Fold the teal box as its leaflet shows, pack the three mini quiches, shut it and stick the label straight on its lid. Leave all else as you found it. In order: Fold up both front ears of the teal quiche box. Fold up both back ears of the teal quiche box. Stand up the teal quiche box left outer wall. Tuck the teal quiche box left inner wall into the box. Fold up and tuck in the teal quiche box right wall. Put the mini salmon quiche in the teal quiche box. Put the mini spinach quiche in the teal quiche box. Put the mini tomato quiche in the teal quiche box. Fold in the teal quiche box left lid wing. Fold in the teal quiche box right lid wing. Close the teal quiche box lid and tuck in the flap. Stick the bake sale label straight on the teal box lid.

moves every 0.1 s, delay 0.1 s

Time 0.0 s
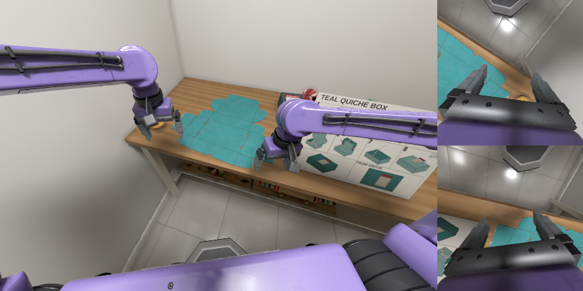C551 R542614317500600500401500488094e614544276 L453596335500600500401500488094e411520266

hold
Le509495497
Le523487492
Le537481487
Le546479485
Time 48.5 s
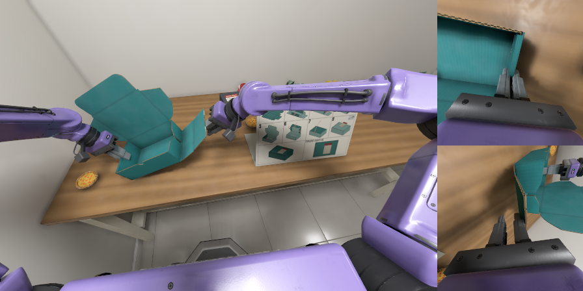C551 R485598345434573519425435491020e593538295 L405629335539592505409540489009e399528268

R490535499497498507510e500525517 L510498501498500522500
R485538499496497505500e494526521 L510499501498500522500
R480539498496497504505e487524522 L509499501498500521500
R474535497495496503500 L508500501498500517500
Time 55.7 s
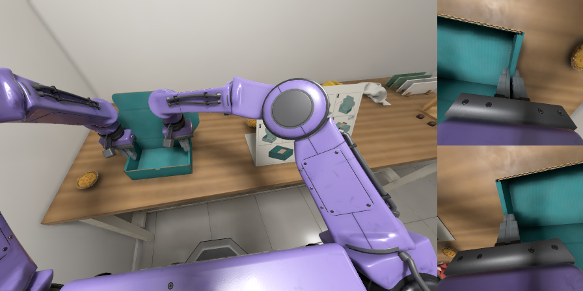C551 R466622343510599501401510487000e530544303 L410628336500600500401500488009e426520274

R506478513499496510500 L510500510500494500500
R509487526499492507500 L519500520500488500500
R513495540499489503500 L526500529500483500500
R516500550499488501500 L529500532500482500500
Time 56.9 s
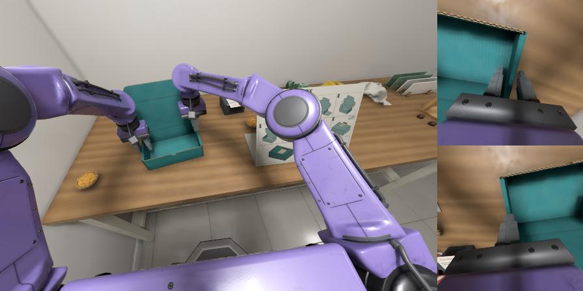C551 R473616365500600499406500467000e535553309 L420628346500600500406500467032e434524280

hold
R503487491500501500510e510489499 L499482498500501500500
R508474482500503500509e520476496 L498464496
R520463471500504500500 L495450494
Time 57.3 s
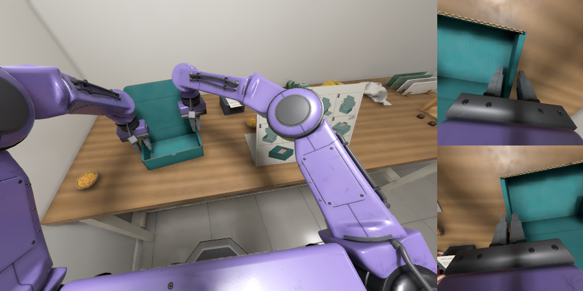C551 R473614364500600500406500467010e535552309 L420626346500600500405500467032e434524279

R534461463500505500503 L489448490501498501500
R550467457500505500500 L471460480502493501500
R564476455499505500506e576457477 L451475470503487502521
R575484453499505500500e584465472 L432491459504482503500
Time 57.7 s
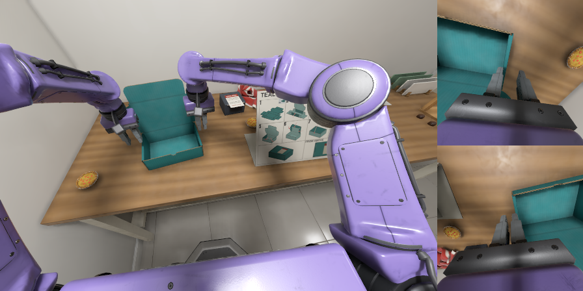C551 R483603354500600501404500472016e548539306 L414612343499600501407500464032e434518272

R582489452499506500504e588474467 L422500453504480503537e483487474
R586492451499506500500e588482461 L417508449505479504500
R588495452499505499503e587492456 L416513449505479504517
R587497453499505499500e584501452 L421523452505479504500
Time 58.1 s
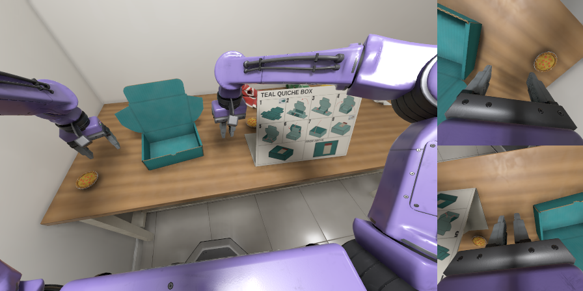C551 R508600340499600501403500478023e574529296 L391611329496600506416500446090e428514263

R584498455498505499504e580511449 L430532458505479504500
R579498458498505499500e574521450 L449543469504481504500
R573498461498505499504e571536454 L469548481503483504500
R565499465499505499500e564548462 L485538491502489503500
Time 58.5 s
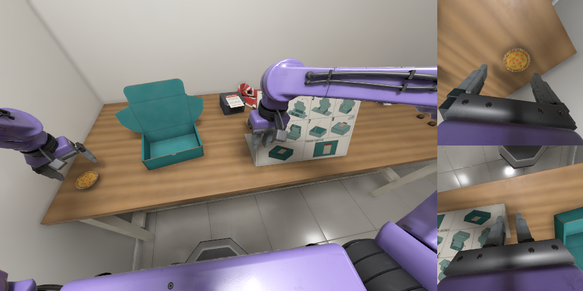C551 R534598327500600501401500483031e600531282 L371621317491599509429501429094e420514261

R555500471499505499500e554554470 L494523497
R538500481e535542481
R521500489e518524490
hold
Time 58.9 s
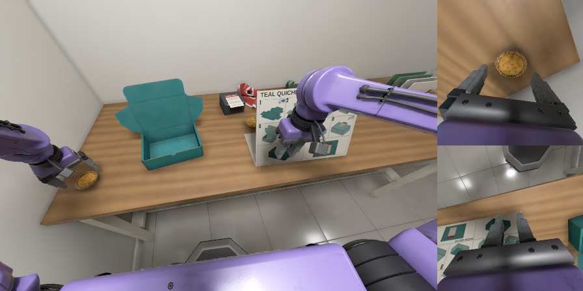C551 R549598318499600500401499487030e618546271 L368628315489599510435500424094e417517265

hold
hold
hold
hold
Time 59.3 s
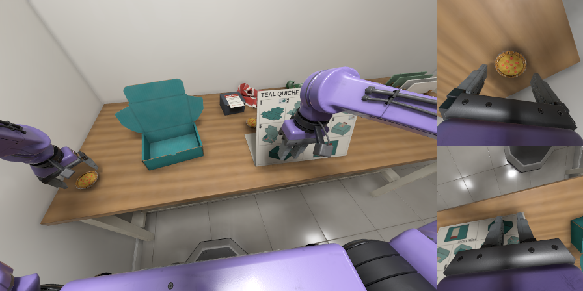C551 R551598317500600500401500488030e620548270 L369629315489599510435500424094e417517265

hold
R500500500 L500513500500499500497
L501525500501499500493
L501531499
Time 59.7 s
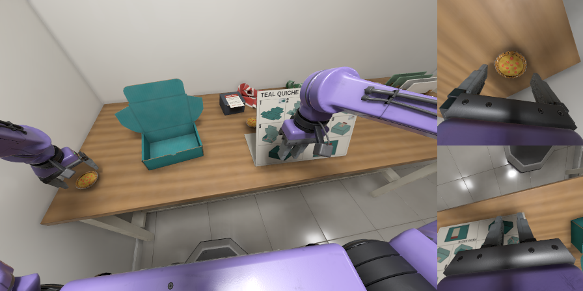C551 R551598317500600500401500488030e620548270 L369630316488599510435500424086e417517266

L501528499500500500496
L500520500
L500512500500500500481
hold
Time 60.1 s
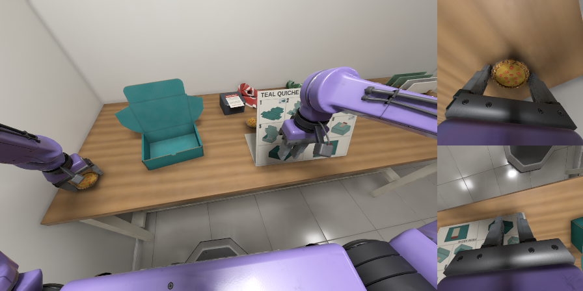C551 R551598317500600500401500488030e620548270 L369638315488599510435500424073e414521269

hold
hold
hold
hold
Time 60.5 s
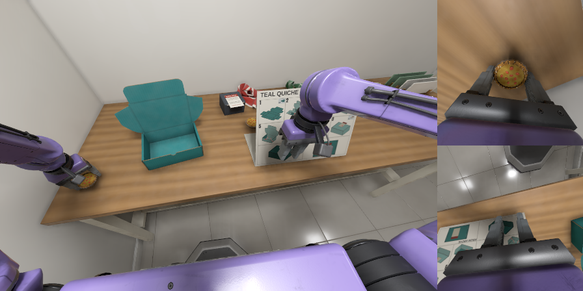C551 R551598317500600500401500488030e619548270 L369638316488599511435500424066e413521270

L501501499
L502490498
L504476497
L505459496
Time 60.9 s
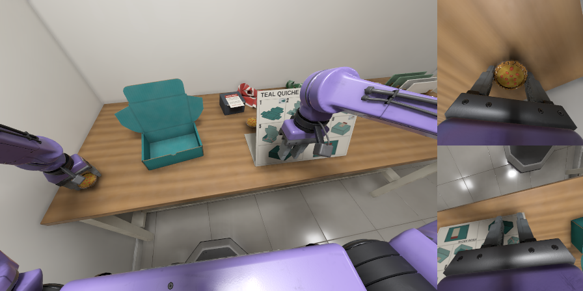C551 R551598317500600499401500488030e620548270 L369638315488599510435500424065e414521270

L506448495
L507447494
L506450495
L508454500500503500500
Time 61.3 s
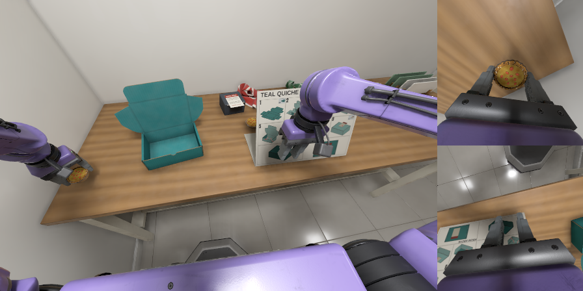C551 R551598317500600499401500488030e619548270 L371623314488599511435500424065e420515263

L514457508500507501500
L529465521501512501500
L544474533501515501500
L559485545501517501500
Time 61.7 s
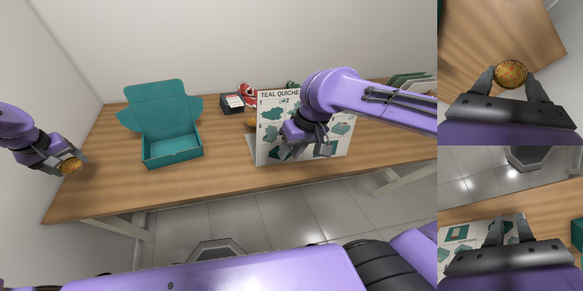C551 R551598317500600500401500488030e620548270 L376611317488599512430500429065e426511256

L568491552501517501500
L574496557501518501500
L578499559502518500500
L579501559502518500500
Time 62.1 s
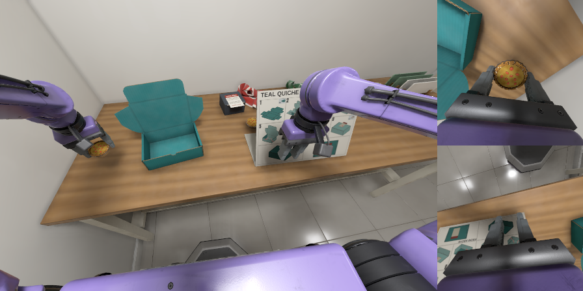C551 R551598317500600500401500488030e620548270 L396607332489598515418500443065e434511258

L578503558502518500500
L574505555502518500500
L568509551502517500500
L553519540502512500500
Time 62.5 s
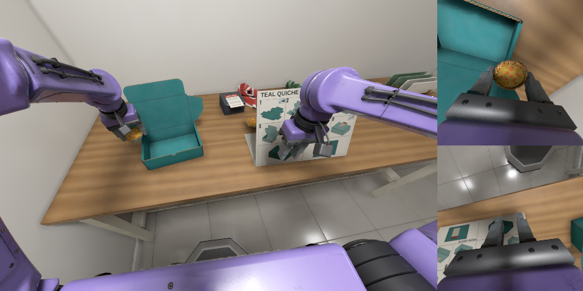C551 R551598317500600500401500488030e620548270 L419608350491598518409499460065e441515266

L538528528
L521526516
hold
L503507503
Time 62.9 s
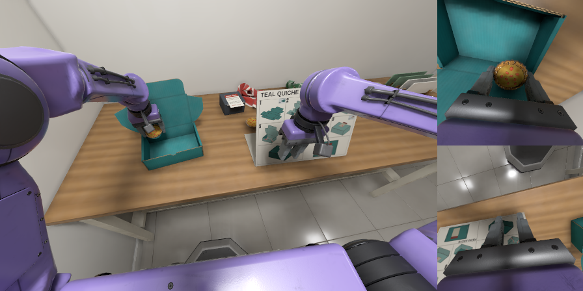C551 R551598317500600500401500488030e619548270 L431615359493598520406500467065e445521274

hold
L500500500500501500500
hold
hold
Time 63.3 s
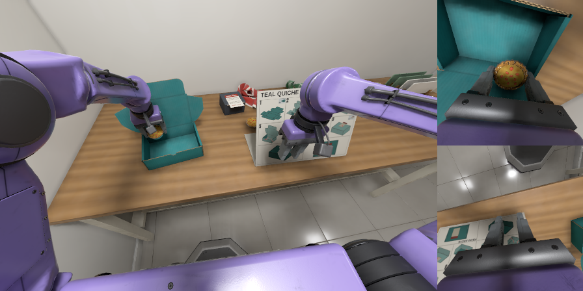C551 R551598317500600500401500488030e620548270 L432616359493598520405500467065e445521276

L499516500
L499532500
L499549499
L499554500
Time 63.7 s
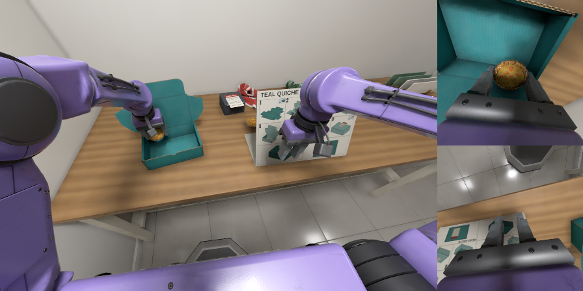C551 R551598317500600500401500488030e620548270 L431622359493598520405500468065e445523277

L500548499
L500537499
L500524499
L500515499
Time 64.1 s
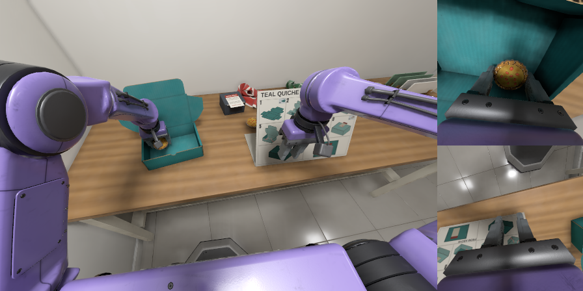C551 R551598317500600499401500488030e620548270 L431636359493598520405500468065e445528283

hold
L500503500500500500512
hold
hold
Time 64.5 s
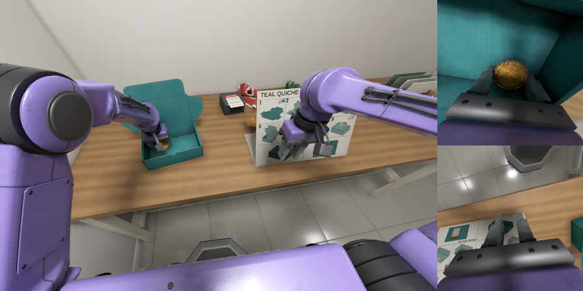C551 R551598317500600500401500488030e620548270 L431638359493598520405500468077e444530285

hold
L500499500
L500491500
L500480500
L500463500
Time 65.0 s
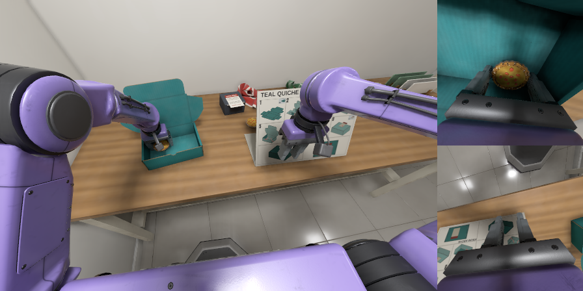C551 R551598317500600499401500488030e620548270 L431638359493598520405500468077e444530285

L500449499499501499500e501479479
L499436497496507499500
L496431492492514499503
L485432474489520499500
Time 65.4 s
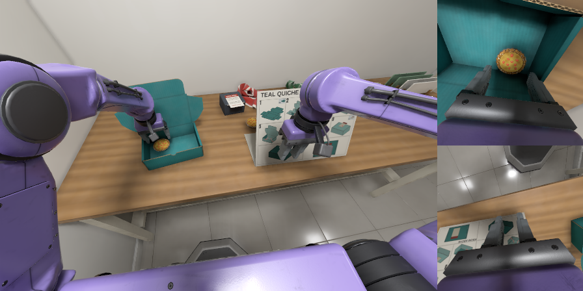C551 R551598317500600499401500488030e619548270 L431622359494598518404500471077e444525279

L472438455487523498500
L463449441486524498500
L462462438487524498500
L472477453490518499500
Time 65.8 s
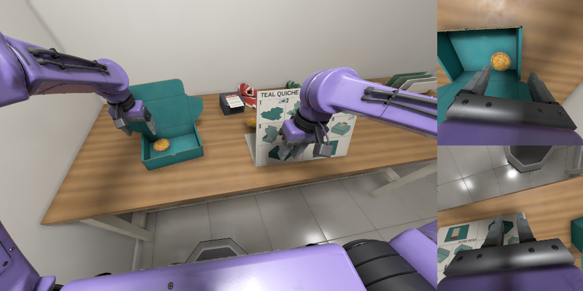C551 R551598317500600499401500488030e620548270 L424604346499600507400499493080e436516268

hold
L493496489
hold
hold
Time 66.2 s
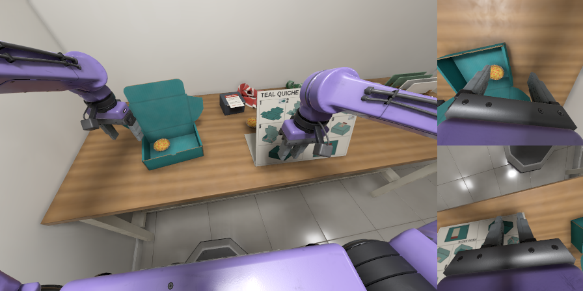C551 R551598317500600499401500488030e620548270 L418600337500600501400500506080e430512261

hold
hold
hold
R500499500 L500499500
R500494500e500495500 L500494500e501494500
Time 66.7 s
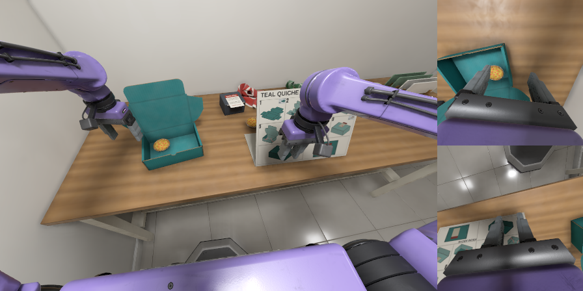C551 R551598317500600500401500488030e620548270 L418600337500600500400500506080e430512261

R500487500e500488500 L500487500e501487500
R500478500e500479499 L500478500e501479500
R500470500e500473499 L500470500e500474499
R500466500e499470498 L500466500e500471498
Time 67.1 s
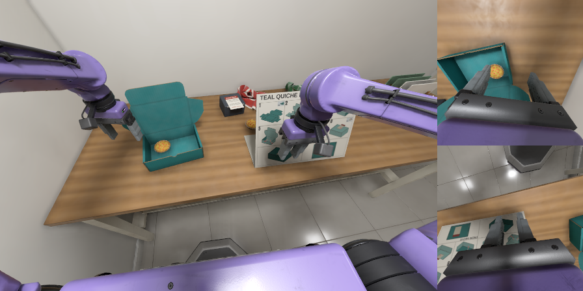C551 R551598317500600500401500488030e620549270 L418599337500600500400500506080e430513261

R500467500e500470499 L500467500e500471499
R500469500e500470499 L500469499e500471500
R500471500e500471499 L500471499e500471500
R500471500e500471499 L500471500e500471500
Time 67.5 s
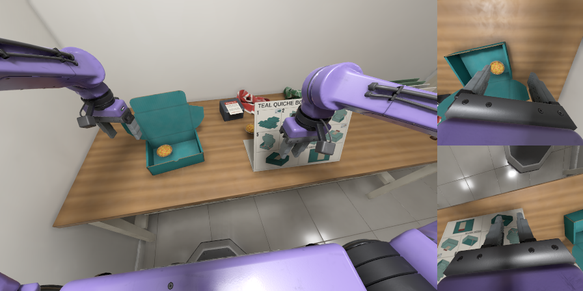C551 R551596317500600500401500488030e619549270 L418598337500600500400500506080e430513260

R500473500e500472500 L500473500e500472501
R500472499e500472500 L500473500e500472501
R500473499e501472500 L500473500e500472501
R500472500e500472500 L500472500e500471501
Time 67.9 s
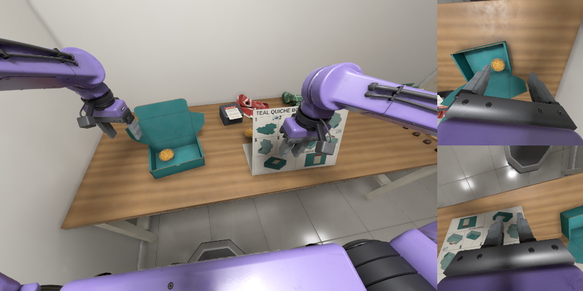C551 R551596317500600499401500488030e619548270 L418598337500600500400500506080e430513260

R500471500e500471500 L500470500e500471500
R500471500e500471500 L500471500e500471500
R500471500e500472500 L500471500e500471500
R500475500e501473501 L500475500e500472502
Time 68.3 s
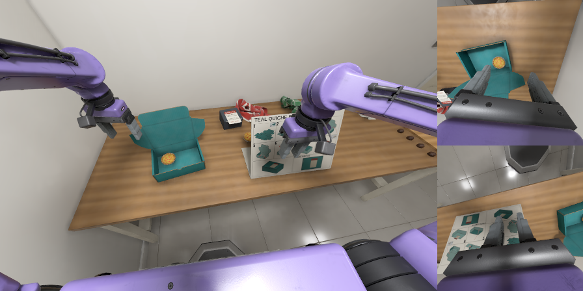C551 R551597317500600500401500488030e619549270 L418598337500600500400500506080e430513260

R500482500e501478501 L500482500e500476503
R500490500
L500496500
hold
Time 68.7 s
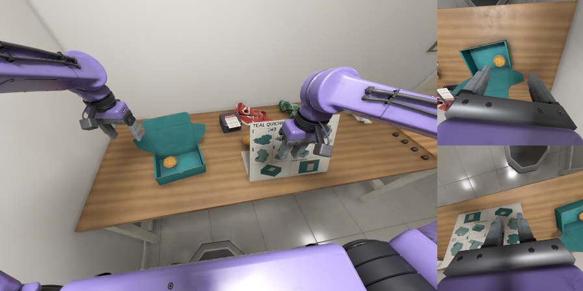C551 R551598317500600500401500488030e620548270 L418600337500600500400500506080e430512261

hold
hold
B500500498
B500500493
B500500485
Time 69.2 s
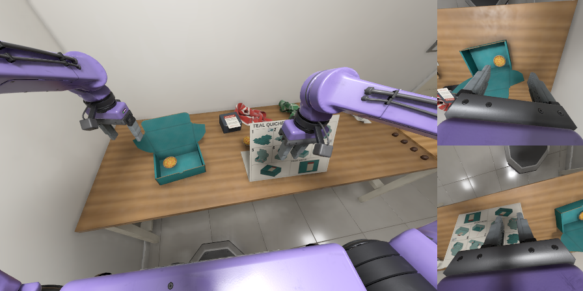C551 R551598317500600500401500488030e620548270 L418600337500600500400500506080e430512261

B500500477
L502499500 B500500470
B500500463
R501499499 B500500457
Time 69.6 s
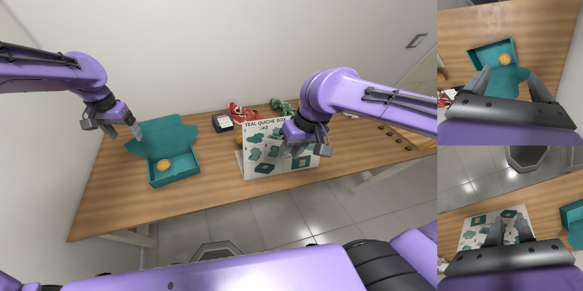C551 R551598317500600499401500488030e619548271 L418600337500600500400500506080e430512260

B500500450
B500500445
R501500499500501500500 B500500439
L501500500 B500500434
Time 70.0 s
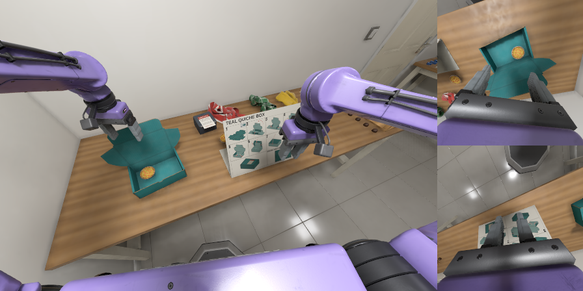C551 R551598317500600500401500488030e619548272 L418600337500600500400500506080e430512259

B500500429
B500500425
L501499500 B500500421
B500500418
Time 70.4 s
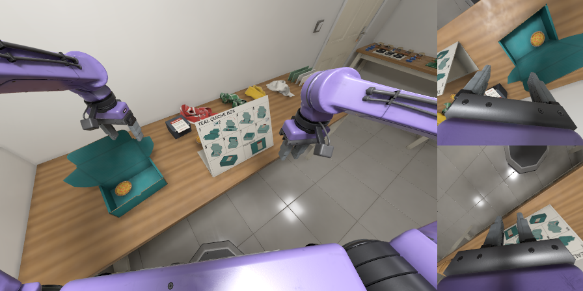C551 R551598317500600499401500489030e618548273 L418600337500600500400500506080e429512259

B500500416
B500500414
L500500500 B500500412
B500500410
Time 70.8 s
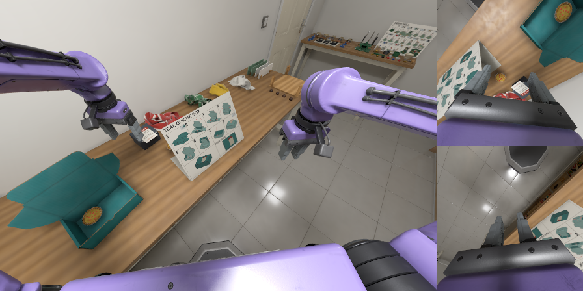C551 R551598317500600499401500489030e618548273 L419600337500600500400500506080e429512259

B500500410
B500500411
B500500412
B500500414
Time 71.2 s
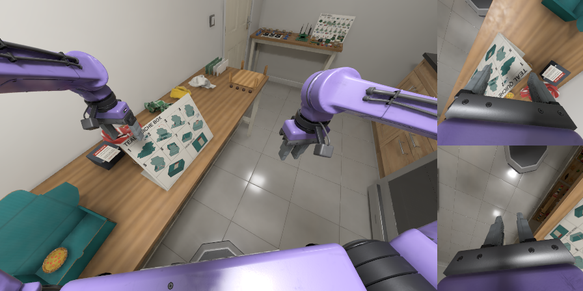C551 R551598317500600499401500489030e618548273 L418600338500600500400500506080e429512259

B500500416
B500500419
B500500422
B500500426
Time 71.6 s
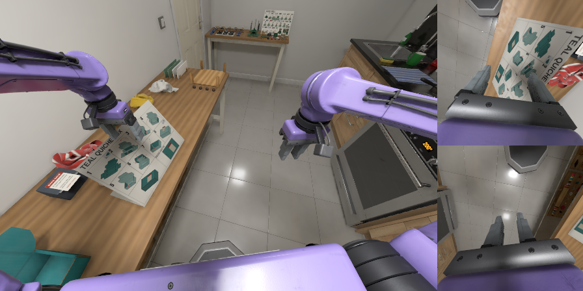C551 R551598317500600499401500489030e618548273 L418600338500600500400500506080e429512259

B500500430
B500500435
B500500441
B500500447
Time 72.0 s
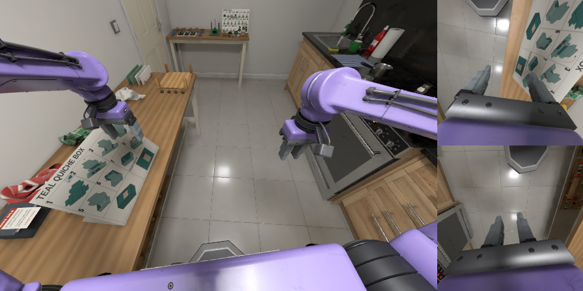C551 R551598317500600500401500489030e619548272 L418600338500600500400500506080e429512259

L499500499 B500500453
R499500500 B500500459
B500500465
B500500472
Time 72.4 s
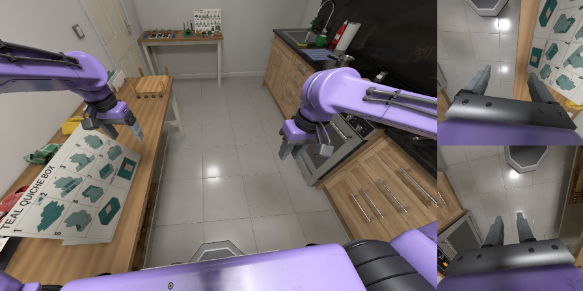C551 R551598317500600500401500489030e619548271 L418600337500600500400500506080e430512260

L498500500 B500500480
B500500488
R498499501500499500500 L498500499
B506500503
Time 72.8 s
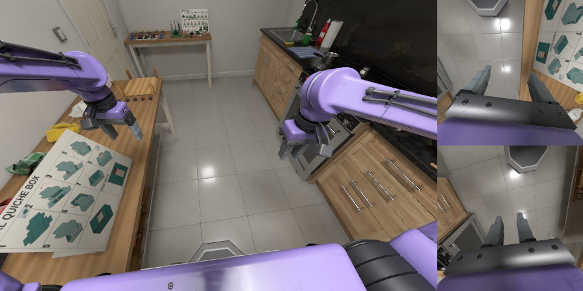C551 R551598317500600500401500489030e619548270 L418600337500600500400500506080e430512261

B516500513
B529501524
L498502505 B541501534
L497503506499500499500 B552502541
